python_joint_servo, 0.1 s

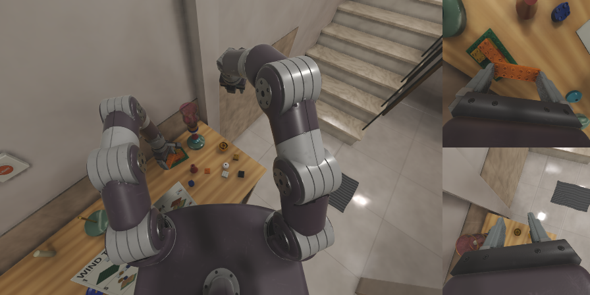R joints -19 31 7 80 148 -38 57, 616 -78 422, 52 -17 -84, -29 -96 1, 48. L joints 13 52 27 82 10 20 56, 456 266 97, -1 -6 -100, -98 20 0, 88. Torso joints 830. Base. Camera 13 -1 912, 53 -2 -85, -3 -100 0
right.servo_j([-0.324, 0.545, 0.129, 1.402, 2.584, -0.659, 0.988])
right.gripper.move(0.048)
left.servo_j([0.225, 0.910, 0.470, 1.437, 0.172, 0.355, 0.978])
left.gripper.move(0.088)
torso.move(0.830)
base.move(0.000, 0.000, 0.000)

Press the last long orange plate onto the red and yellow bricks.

right.servo_j([-0.324, 0.544, 0.129, 1.402, 2.583, -0.659, 0.988])
left.servo_j([0.222, 0.920, 0.469, 1.415, 0.204, 0.370, 0.895])
left.gripper.move(0.075)
